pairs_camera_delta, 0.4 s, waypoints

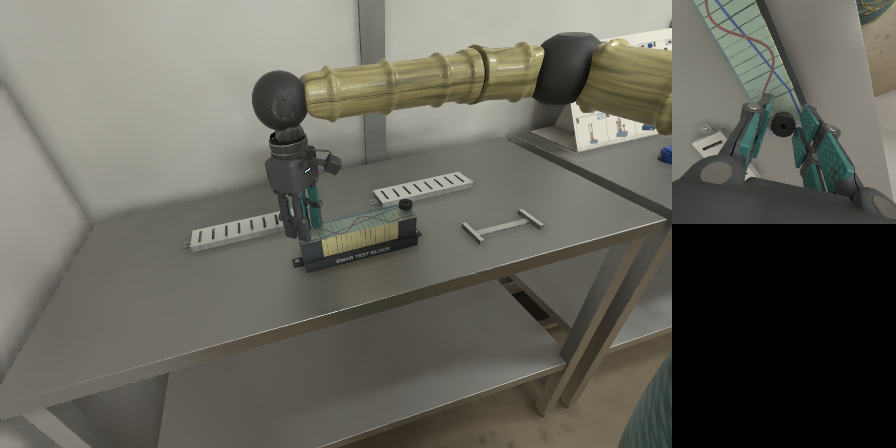R -62 0 647, 10 82 57, -44 55 -71, 34. Base. Camera 457, -10 -82 -57

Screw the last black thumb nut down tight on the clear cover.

position x=+0 y=-2 z=+1 rotation rx=-4.4 ry=-37.6 rz=-26.3
